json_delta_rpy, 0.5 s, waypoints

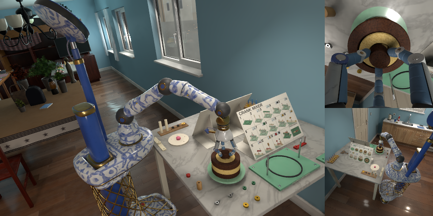R 306 -540 148, 0 -1 -100, 97 -25 1, 40, tips 0 -27 146, 25 14 147, -25 14 146. Base. Camera -469 -1094 876, 55 73 -41, 74 -65 -16

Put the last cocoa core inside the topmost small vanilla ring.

{"arm": {"position": {"x": 0.3, "y": -0.2, "z": -14.6}, "grip": 0.18, "thumb": {"thumb_x": 0.0, "thumb_y": 8.0, "thumb_z": -3.0}, "index": {"index_x": -9.0, "index_y": -5.0, "index_z": -3.0}, "middle": {"middle_x": 9.3, "middle_y": -6.6, "middle_z": -3.8}}}
